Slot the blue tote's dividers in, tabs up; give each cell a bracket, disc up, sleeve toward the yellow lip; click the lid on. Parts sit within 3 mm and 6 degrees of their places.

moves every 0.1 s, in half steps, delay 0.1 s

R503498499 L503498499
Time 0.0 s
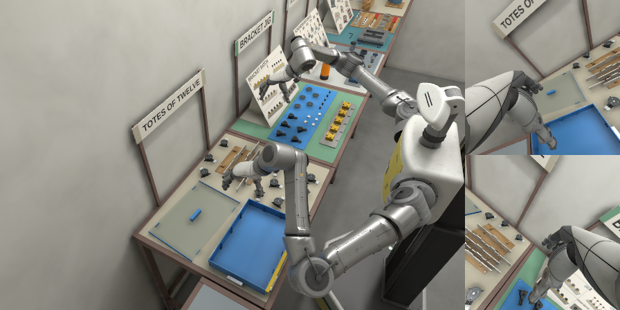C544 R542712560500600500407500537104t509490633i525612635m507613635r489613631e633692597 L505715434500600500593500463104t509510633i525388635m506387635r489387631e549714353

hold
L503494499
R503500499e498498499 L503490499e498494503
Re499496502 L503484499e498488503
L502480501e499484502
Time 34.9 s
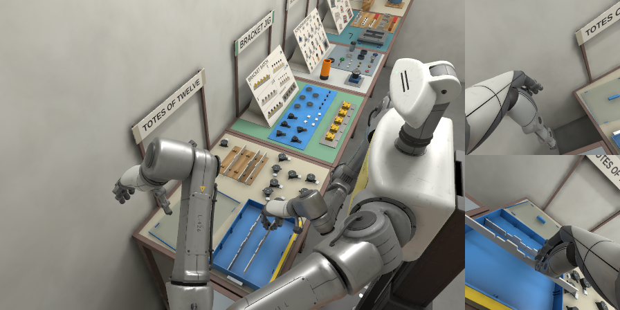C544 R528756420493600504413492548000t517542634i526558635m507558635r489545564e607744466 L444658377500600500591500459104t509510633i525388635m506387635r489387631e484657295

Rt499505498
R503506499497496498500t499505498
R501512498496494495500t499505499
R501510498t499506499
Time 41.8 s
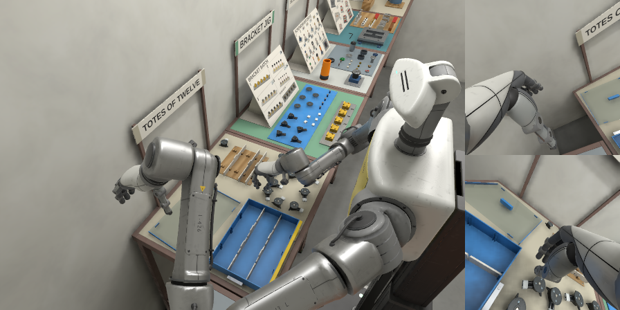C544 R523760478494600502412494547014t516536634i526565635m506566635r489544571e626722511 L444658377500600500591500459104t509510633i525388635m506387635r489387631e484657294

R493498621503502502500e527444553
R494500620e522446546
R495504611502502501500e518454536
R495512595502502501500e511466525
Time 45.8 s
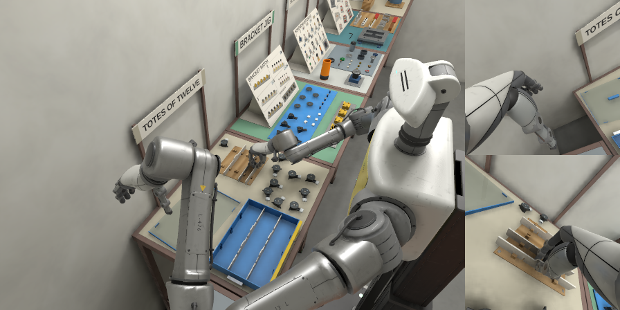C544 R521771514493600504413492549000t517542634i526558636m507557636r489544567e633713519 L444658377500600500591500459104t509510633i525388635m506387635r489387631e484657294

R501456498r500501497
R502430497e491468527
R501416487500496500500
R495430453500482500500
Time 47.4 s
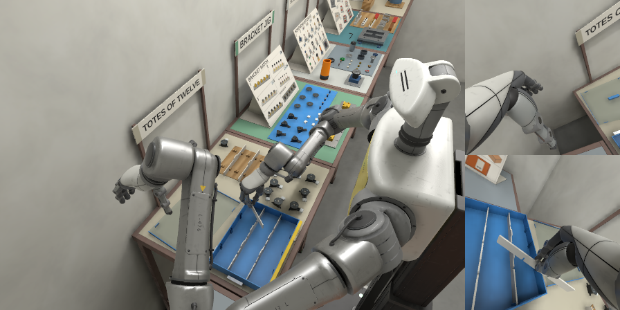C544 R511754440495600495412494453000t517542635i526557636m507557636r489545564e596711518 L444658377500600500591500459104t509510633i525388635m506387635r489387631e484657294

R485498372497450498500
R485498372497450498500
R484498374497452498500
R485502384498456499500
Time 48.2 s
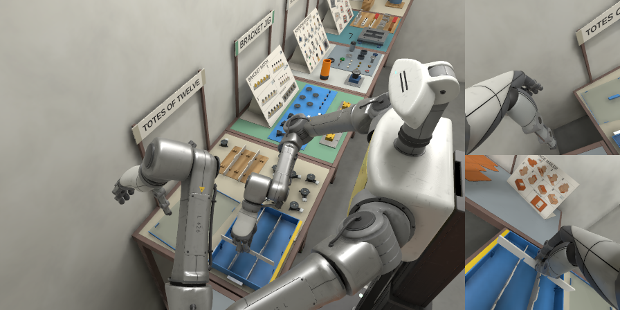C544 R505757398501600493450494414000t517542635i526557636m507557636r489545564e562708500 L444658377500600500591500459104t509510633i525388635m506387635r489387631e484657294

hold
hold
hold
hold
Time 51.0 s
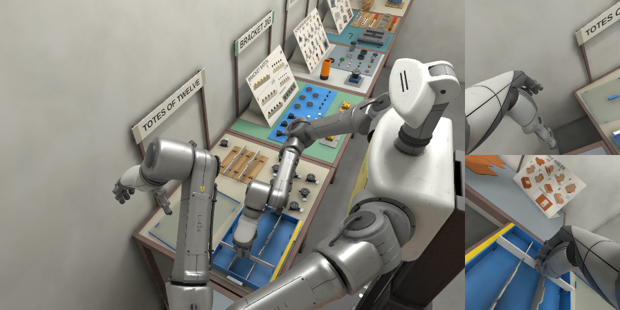C544 R506764398496600494454493411000t517542635i526557636m507557636r489545564e564711499 L444658377500600500591500459104t509510633i525388635m506387635r489387631e484657294

R504504500501500503500
R503504502
R503502502
hold
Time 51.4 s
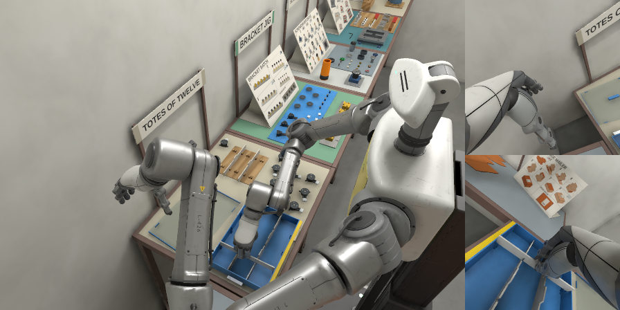C544 R506765398495600494454492411000t517542635i526557636m507557636r489545564e565712498 L444658377500600500591500459104t509510633i525388635m506387635r489387631e484657294

hold
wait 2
R503506499502500501500t502508498i499498500
R501512498
R501520498502500501500
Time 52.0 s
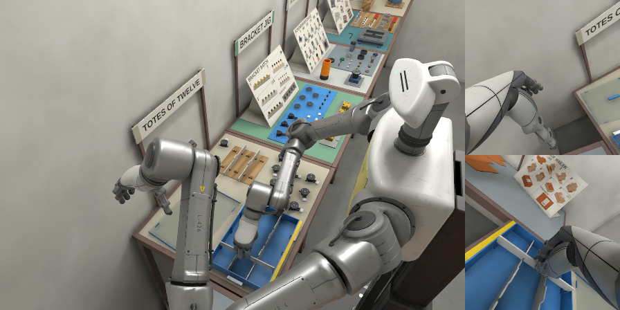C544 R506766398495600495454493411000t517542635i526558636m507557636r489545564e565712498 L444658377500600500591500459104t509510633i525388635m506387635r489387631e484657294

R502524501
R503522502
R503516502
R502508501
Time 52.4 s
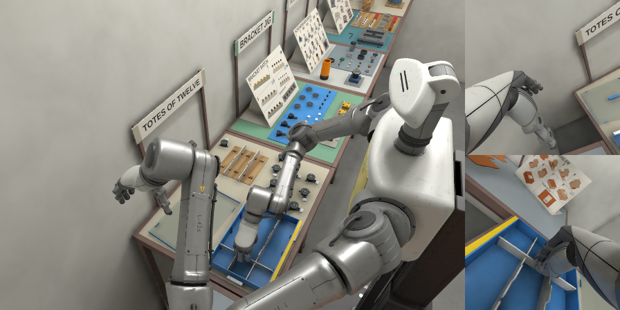C544 R506771398495600495454493411000t517542635i526558636m507557636r489545564e566714496 L444658377500600500591500459104t509510633i525388635m506387635r489387631e484657294

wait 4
Rt501504499i500498499m500498499
Rt500501500i500499500m500499500
Rt500499500i500501500m500501500
hold
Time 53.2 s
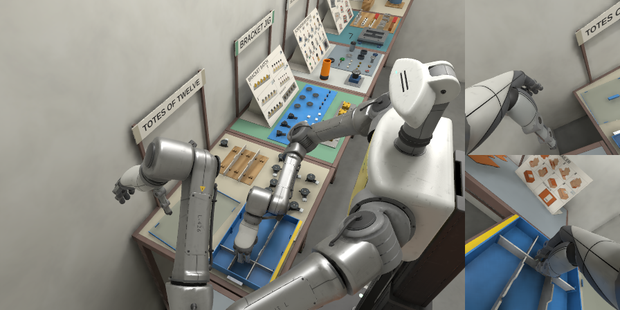C544 R506772398495600495454493411001t517541635i526558637m507558636r489545564e566714496 L444658377500600500591500459104t509510633i525388635m506387635r489387631e484657294

Rt500499500i500502500m500501500
Rt500499500m500502500
Rt499495500i499505500m500505500
Rt499493499i499507499m500508499r500499504
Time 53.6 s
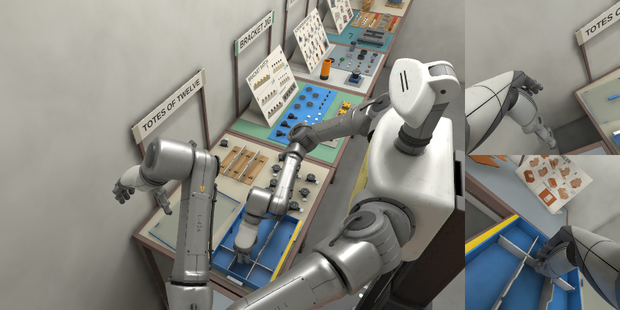C544 R506772398495600495454493411005t517539635i526561636m507560636r489545564e566714496 L444658377500600500591500459104t509510633i525388635m506387635r489387631e484657294

Rt499496499m500506499r500499505
Ri500503500r500499505
Rt500501500r500500503
Ri500499500r500500502
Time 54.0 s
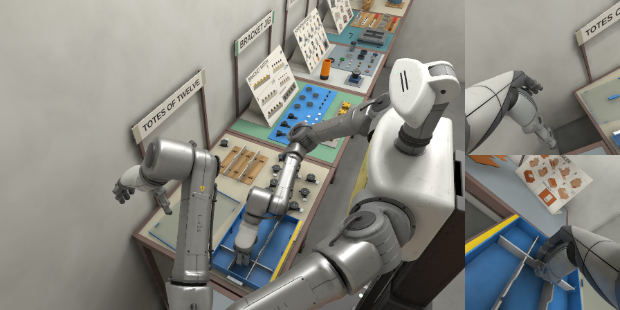C544 R506772398495600495454493411014t516535634i525566636m507566635r490543571e566714496 L444658377500600500591500459104t509510633i525388635m506387635r489387631e484657294

Rm500499500
Rr500500501
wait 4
R504486500
R503466502
R503448518500506500500
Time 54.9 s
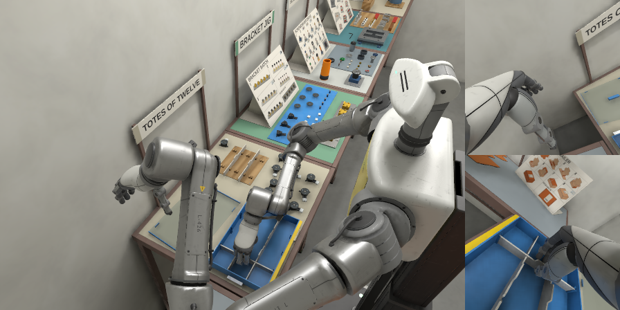C544 R506770398495600495454493411014t516536634i525566636m507565635r490543571e566713497 L444658377500600500591500459104t509510633i525388635m506387635r489387631e484657294

R504442551500518500500
R506452587500532500500
R509476615500544500500
R511494630498550499500
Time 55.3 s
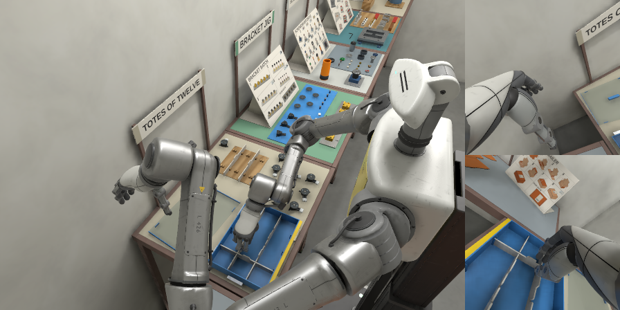C544 R506760411494600496441493420014t516536634i525566636m507565635r490543571e576712507 L444658377500600500591500459104t509510633i525388635m506387635r489387631e484657294

R510500636500552500500
R510500636500552500500e593498546
R509502638501552498500e590494540
R509502638501552498500e587494530
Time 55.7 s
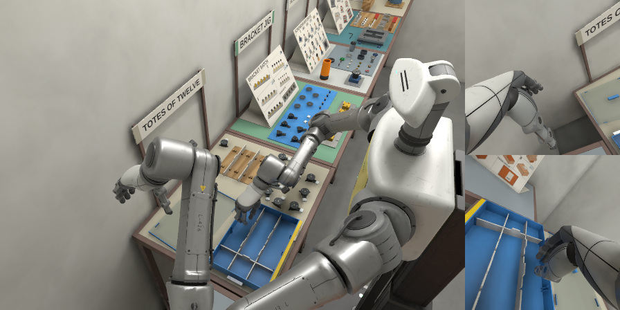C544 R508759439493600497415493447014t516536634i525566636m507565635r490543571e597713517 L444658377500600500591500459104t509510633i525388635m506387635r489387631e484657294

R510500636502552501500e582496523
R510500636502552501500e575494519
R510502636502552501500e566494514
R510500636502554501500e557492510
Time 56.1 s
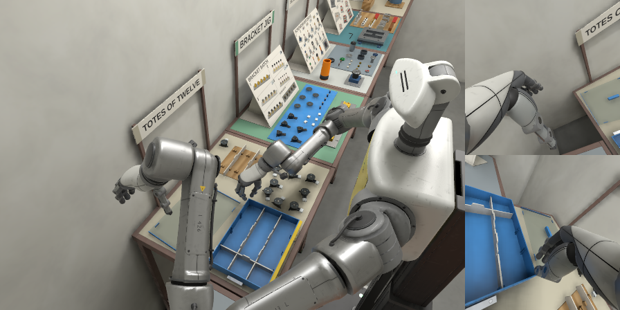C544 R510759467493600499402493482014t516536634i525566636m507565635r490543571e613711521 L444658377500600500591500459104t509510633i525388635m506387635r489387631e484657294

R510500636502554501500
R509500638502552501500
R508502635502552501500
R509504633502552501500
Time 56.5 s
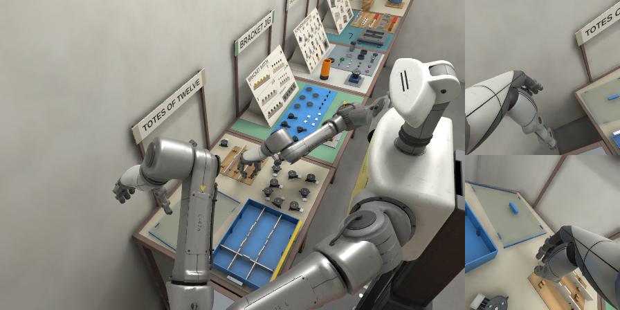C544 R511759495493600501402493519014t516536634i525566636m507565635r490543571e623710523 L444658377500600500591500459104t509510633i525388635m506387635r489387631e484657294

R509508622502548501500
R507518595502536501500e504504498
R505530554503522499500
R503528523
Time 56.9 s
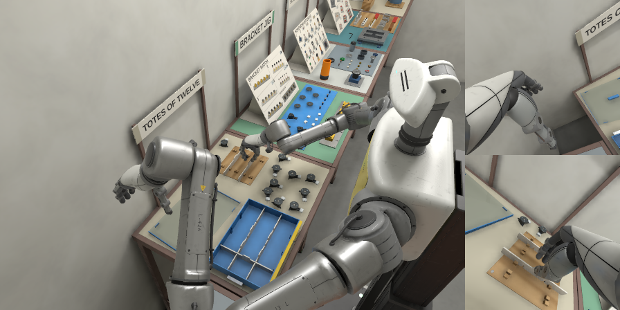C544 R512762518493600503412493547014t516536634i525566636m507565635r490543571e625710522 L444658377500600500591500459104t509510633i525388635m506387635r489387631e484657294

hold
R503502499
hold
hold
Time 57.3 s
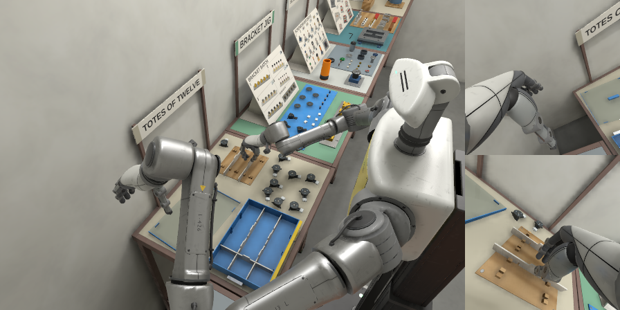C544 R513765519494600504413493548014t516536634i525566636m507565635r490543571e625711521 L444658377500600500591500459104t509510633i525388635m506387635r489387631e484657294

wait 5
R501498498
R499498497
hold
hold
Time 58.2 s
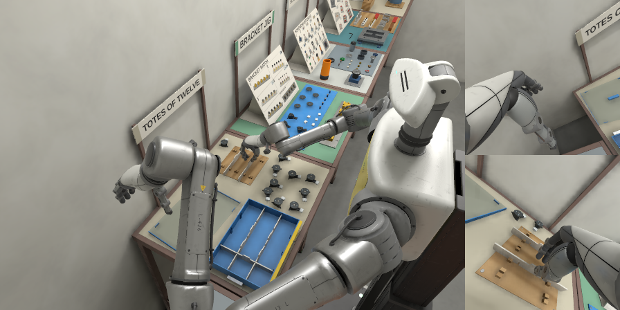C544 R512765519494600504413493548014t516536634i525566636m507565635r490543571e625712521 L444658377500600500591500459104t509510633i525388635m506387635r489387631e484657294

hold
R503512499
R503526499
R503532499
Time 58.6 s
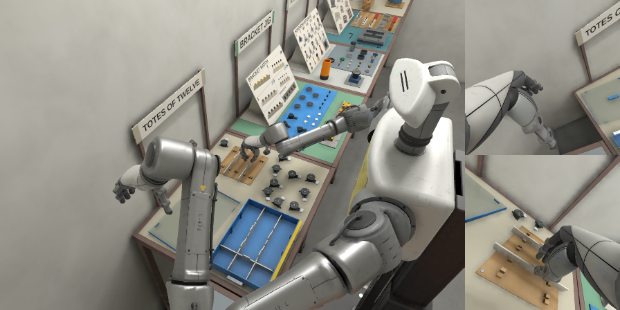C544 R512768519494600504413493548014t516536634i525566636m507565635r490543571e625713520 L444658377500600500591500459104t509510633i525388635m506387635r489387631e484657294

R501526498
R501514498
hold
R503500499
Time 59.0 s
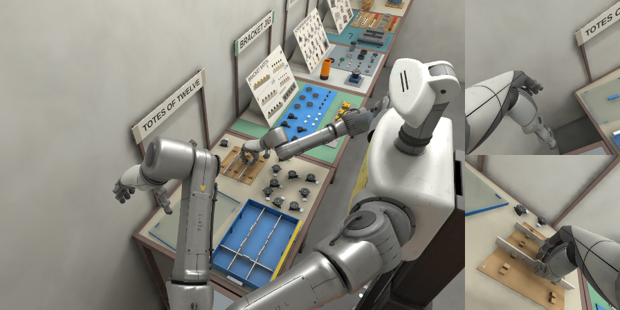C544 R512772519494600504413493548014t516536634i525566636m507565635r490543571e625715519 L444658377500600500591500459104t509510633i525388635m506387635r489387631e484657294

Rt500501500i500497500m500498500
Rt501505500i500494500m500495500
Ri500494500
Rt501504500i500493499m500495500
Rt501504500i500494499m500495500
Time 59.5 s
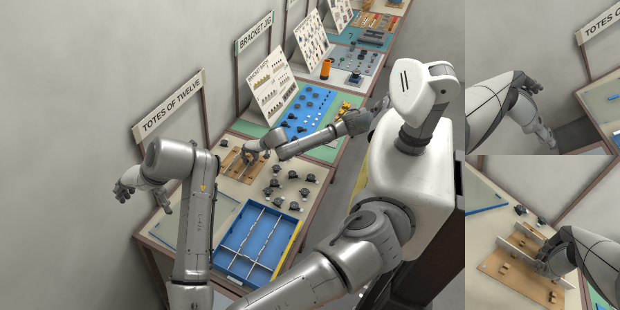C544 R512772519494600504413493548004t517540634i526560636m507561635r489543571e625715519 L444658377500600500591500459104t509510633i525388635m506387635r489387631e484657294

Rt501504500i500496500m500495500
Rt500503499i499499499m499499499
Rt500505498i499498499m499499499r500500497
hold
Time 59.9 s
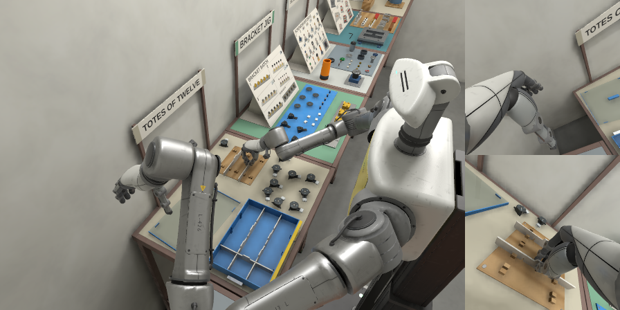C544 R512772519494600504413493548000t517541635i526557636m507558635r490543571e625715519 L444658377500600500591500459104t509510633i525388635m506387635r489387631e484657294

Rt501507498i499495499m500497499r500500497
Rt500506499r500500497
hold
Rt500506498r500501497
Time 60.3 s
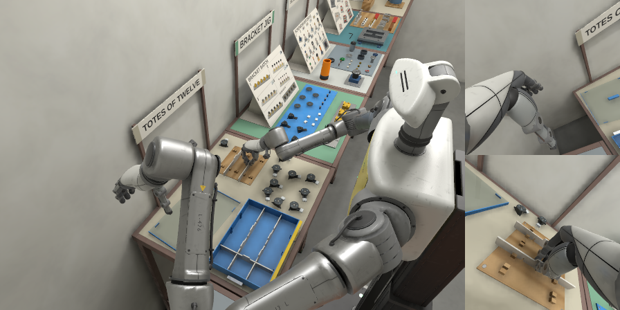C544 R512772519494600504413493548000t517541635i525557636m507557635r490544567e625715519 L444658377500600500591500459104t509510633i525388635m506387635r489387631e484657294

R501496498
R501478498
R501456498
R501430498
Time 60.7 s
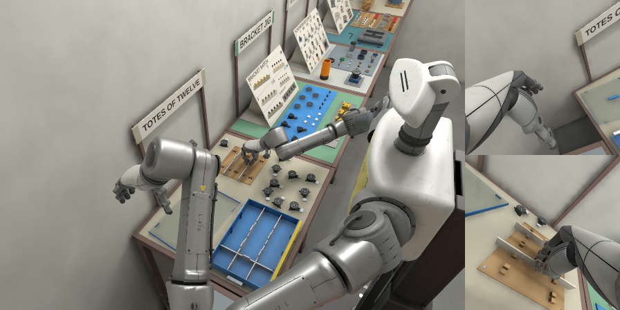C544 R512769519494600504413493549000t517541634i525557636m507557635r489544564e625713520 L444658377500600500591500459104t509510633i525388635m506387635r489387631e484657294

R502416489499496502500e495460532
R503430453497480501500e495462527
R505458413498462499500e494474518
R506482387498450499500t500507498r500501499
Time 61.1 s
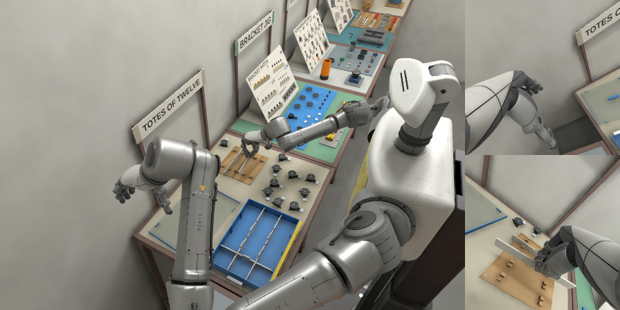C544 R512755512493600503409492540000t517541634i525556636m507557635r489544564e625706525 L444658377500600500591500459104t509510633i525388635m506387635r489387631e484657294

R505492378498446499500t500507498
R506498373496444500500t500506498
R506498373496444500500t500506498
R507500371496442500500t500506498
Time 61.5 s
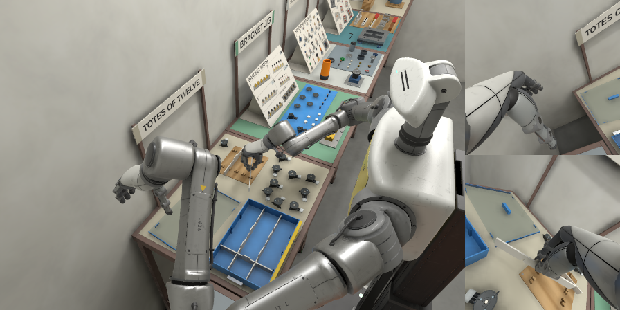C544 R513754487493600499400493503000t517541634i525556636m507557635r489545563e621706525 L444658377500600500591500459104t509510633i525388635m506387635r489387631e484657294

R505500370496444500500t500507498
R504498372497444498500t500507498
R504498372497444498500t499507498e421492500
R506498373497444498500t499506498
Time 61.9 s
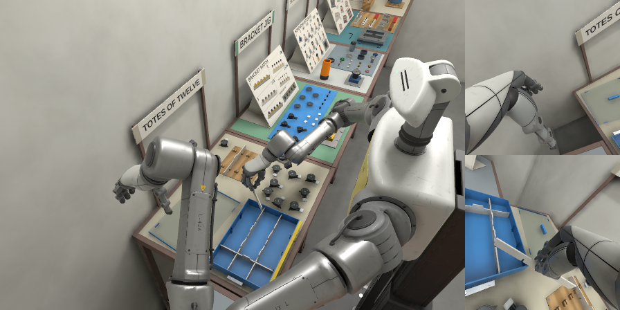C544 R514754460495600496407493464000t517541634i525556636m507557635r489545563e608706525 L444658377500600500591500459104t509510633i525388635m506387635r489387631e484657294

R506498373497444498500t499506498
R504496372496442500500t499506498
R504498372497444498500t499507498m500498499
R505502382498448499500t499507498
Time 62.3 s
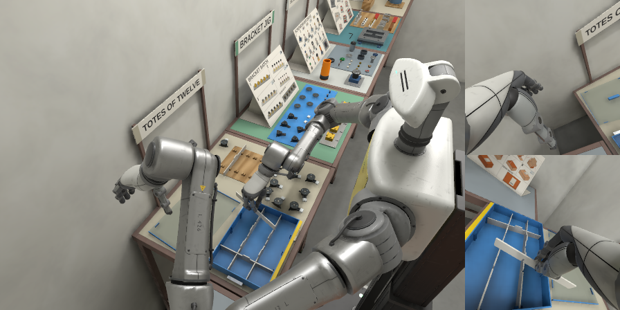C544 R515754434498600493429493430000t517541634i525556636m507557635r489545563e589705520 L444658377500600500591500459104t509510633i525388635m506387635r489387631e484657294

R505508398498456499500t499507498
R505518433497470498500t499506498
R503524467498484499500t499506498
R502518492t499506498
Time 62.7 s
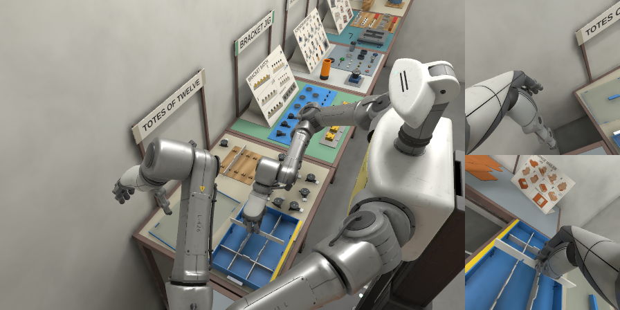C544 R515757416501600492450494414000t517541634i525556636m507557635r489545563e576705514 L444658377500600500591500459104t509510633i525388635m506387635r489387631e484657294

R503506499t499507498
Rt499507498
Rt499507498
Rt499506498
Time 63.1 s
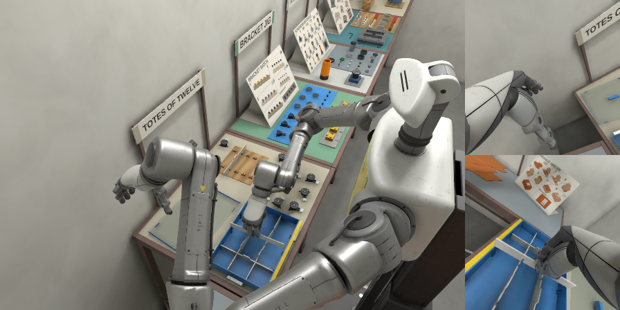C544 R515758415501600492451494413000t517541634i525556636m507557635r489545563e576705514 L444658377500600500591500459104t509510633i525388635m506387635r489387631e484657294

Rt499506498
Rt499506498
Rt499507498
Rt499507498
Rt499507498
Rt498506498
Rt498506498
R503500502t498506498
Rt498507498
Rt498507498
Rt498507498
Rt498506498
Rt498506498
R504500500498502499500t498506498
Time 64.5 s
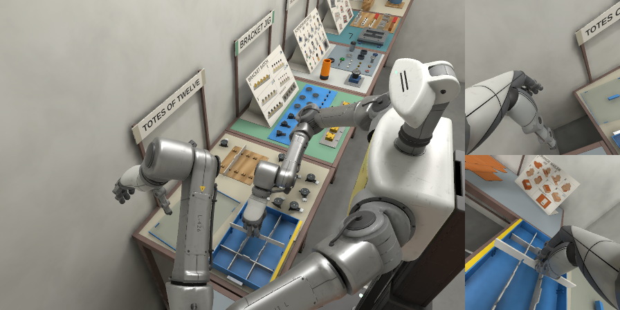C544 R515758416501600492451494413000t517541634i525556636m507557635r489545563e576706514 L444658377500600500591500459104t509510633i525388635m506387635r489387631e484657294

R504502500494506499500t498507498
R504504500494508499500t498507498
R504506500t498507498
R503508499t498506498
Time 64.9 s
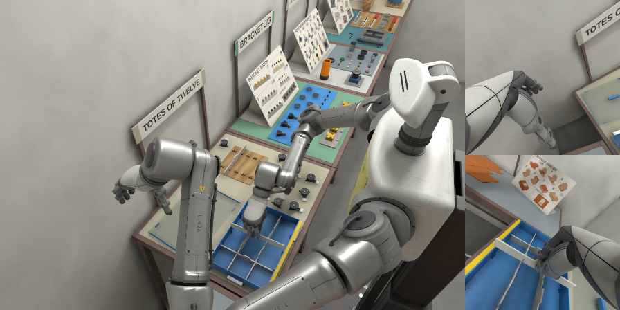C544 R516759415502599489447492415000t517541634i525556636m507557635r489545563e579708513 L444658377500600500591500459104t509510633i525388635m506387635r489387631e484657294

R502512501t498506498
R499510502t498506498
R499506502t498507498
R499504502501500503500t498507498
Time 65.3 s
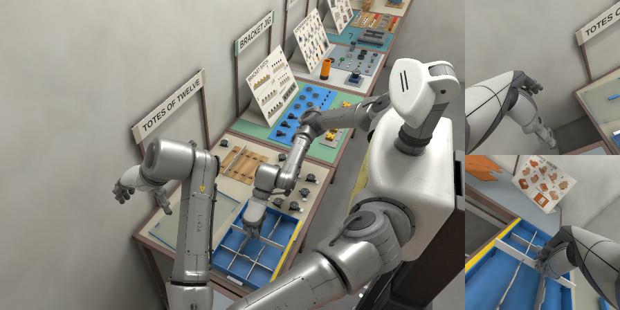C544 R515762415502599489447492415000t517541634i525556636m507557635r489545563e579708513 L444658377500600500591500459104t509510633i525388635m506387635r489387631e484657294

R502506501502500504500t498507498
R504508500502500504500t498506498
R504508500502500504500t498506498
R504508500502500504500t498506498
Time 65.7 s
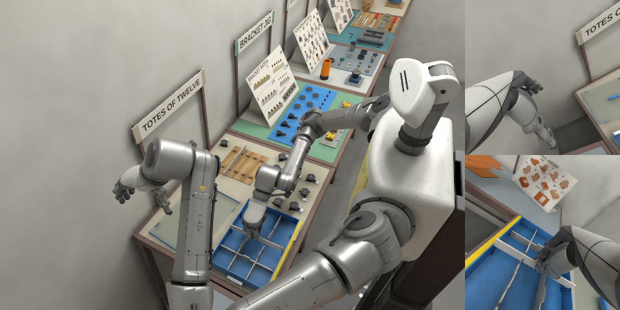C544 R515763416499600490448492415000t517541634i525556636m507557635r489545563e580710512 L444658377500600500591500459104t509510633i525388635m506387635r489387631e484657294

R504508500502500504500t498507498
R504506500501500503500t498507498
R503504499t498507498
R503502499t498506498
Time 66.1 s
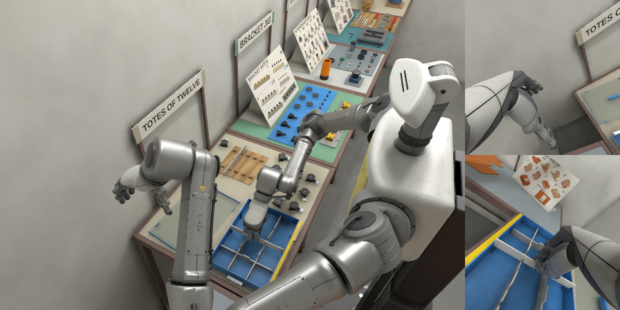C544 R515765416498600491448491415000t517541634i525556636m507557635r489545563e581711511 L444658377500600500591500459104t509510633i525388635m506387635r489387631e484657294

Rt498506498
Rt498506498
Rt498507498
Rt498507498
Rt498507498
Rt498506498
Rt498506498
Rt498506498
R502502501502500501500t498507498
R502510501t498507498
R502518501502500501500t498507498
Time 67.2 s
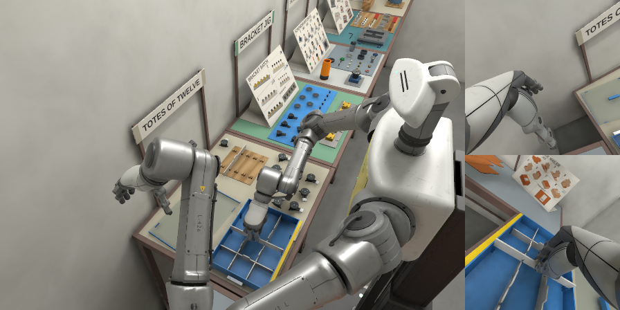C544 R515766415497600492448492415000t517541634i525556636m507557635r489545563e581712511 L444658377500600500591500459104t509510633i525388635m506387635r489387631e484657294

R502522501t498506498
R502522501t498506498
R503520499t498506498
R503514499t498506498
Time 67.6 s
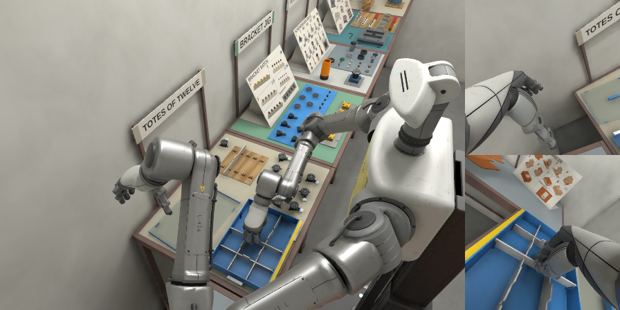C544 R515770415497600493448492415000t517541634i525556636m507557635r489545563e582714510 L444658377500600500591500459104t509510633i525388635m506387635r489387631e484657294

Rt498507498
Rt498506498
Rt498506498
Rt498506498
Rt498506498
Rt498506498
Rt498506498
Rt498506498
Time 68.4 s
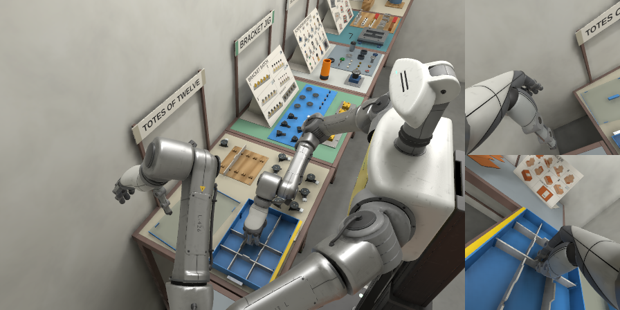C544 R515772415497600493448492415001t517540635i526557636m507558636r489545563e583714509 L444658377500600500591500459104t509510633i525388635m506387635r489387631e484657294

Rt499503499i500498499m500499500
Rt500500501i500500501m500499500
Rt500499500i500501500m500501500
hold
Rt500499499i500501499m500502499
Ri500502500m500502500
Rt499495500i500505500m500505500
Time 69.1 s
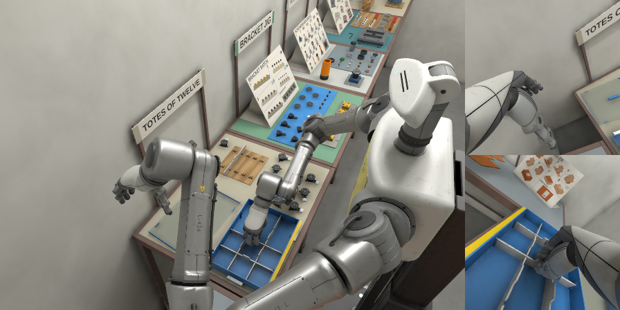C544 R515772415497600493448492415003t517539634i526558636m507559635r489545563e583714509 L444658377500600500591500459104t509510633i525388635m506387635r489387631e484657294

Ri500508500m500506500r500499504
Rm500505500r500499505
Rt500499500r500499505
Rt500501500i500501500r500499504
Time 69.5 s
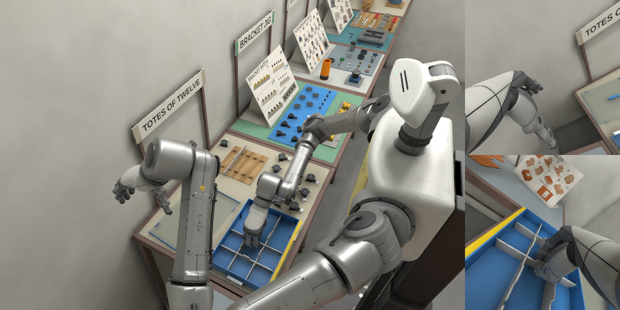C544 R515772415497600493448492415015t516535634i526566635m507565635r490544568e583714509 L444658377500600500591500459104t509510633i525388635m506387635r489387631e484657294

hold
hold
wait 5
R502488501
R502466501
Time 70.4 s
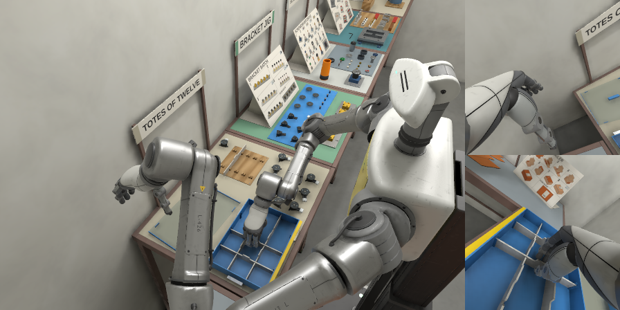C544 R515771415497600493448492415014t516536634i526566635m507566635r490543571e582714509 L444658377500600500591500459104t509510633i525388635m506387635r489387631e484657294

R500448516500506500500
R496440542500516500500
R490450576500528500500
R487474604500540500500
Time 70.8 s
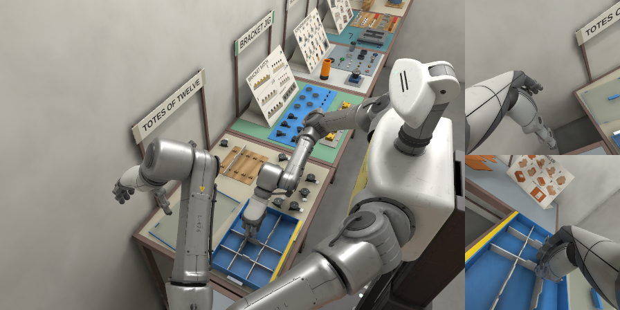C544 R514760423496600493439492421014t516536634i526566635m507566635r490543571e586710515 L444658377500600500591500459104t509510633i525388635m506387635r489387631e484657294

R483494623500548500500
R482500629500550500500
R481502630502550501500
R480502628502550501500
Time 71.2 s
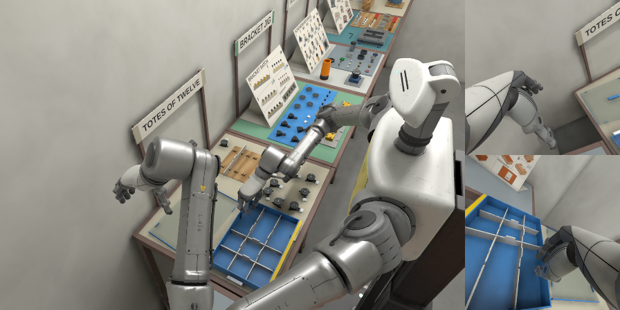C544 R510759449494600494416492447014t516536634i526566635m507566635r490543571e602709522 L444658377500600500591500459104t509510633i525388635m506387635r489387631e484657294

R480502628502552501500
R480500628502552501500
R480500628502550501500
R480502628503550499500e524498503
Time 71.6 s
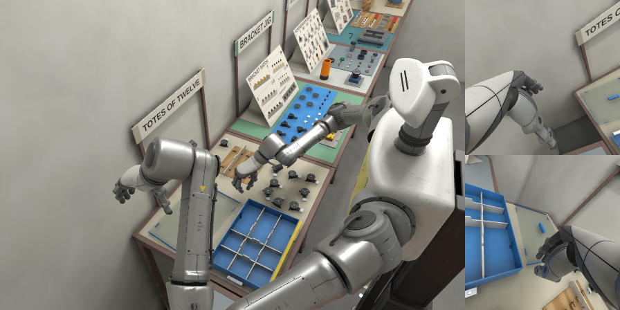C544 R505760476493600496402492481014t516536634i526566635m507566635r490543571e612709523 L444658377500600500591500459104t509510633i525388635m506387635r489387631e484657294

R479502629504552500500e515500502
R479500629503552502500e508504498
R480500628502550501500
R480500628503550499500
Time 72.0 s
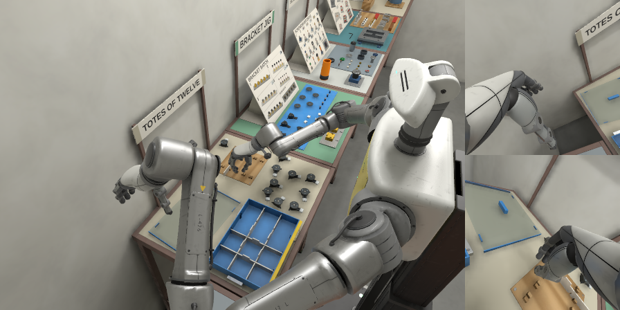C544 R500760503492600500402493516014t516536634i526566635m507566635r490543571e614708524 L444658377500600500591500459104t509510633i525388635m506387635r489387631e484657294

R480504623503550499500
R483508611502546501500
R487518585502534501500
R493528547504520500500
